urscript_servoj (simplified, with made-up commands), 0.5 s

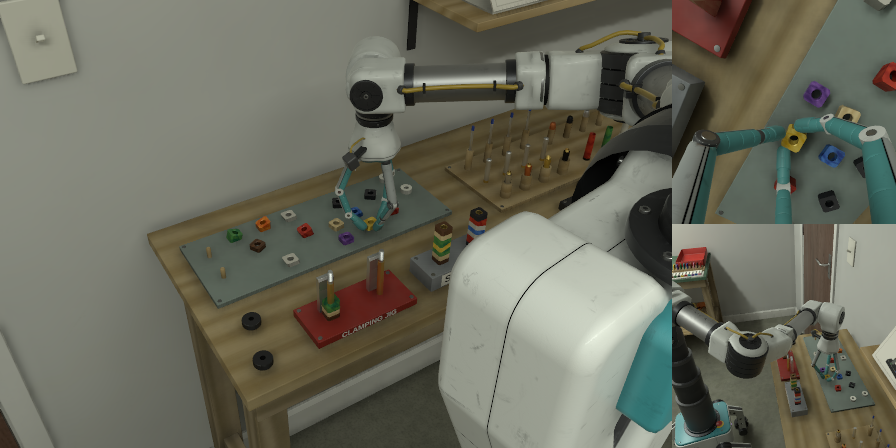R joints 63 52 -75 95 74 -86 50, 576 -324 21, -5 0 -100, 99 -15 -5, 16, tips 0 -5 199, 17 9 199, -16 9 199. Torso joints 418. Camera -102 308 748, 61 -49 -62, -63 -78 -1
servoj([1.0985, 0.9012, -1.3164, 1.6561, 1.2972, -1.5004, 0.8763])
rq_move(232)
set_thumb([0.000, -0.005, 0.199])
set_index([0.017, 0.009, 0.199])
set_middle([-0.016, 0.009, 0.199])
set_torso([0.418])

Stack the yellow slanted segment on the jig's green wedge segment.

servoj([1.1645, 0.8735, -1.3005, 1.9082, 1.3111, -1.7005, 1.1437])
rq_move(253)
set_thumb([0.000, -0.004, 0.198])
set_index([0.014, 0.008, 0.198])
set_middle([-0.013, 0.008, 0.198])
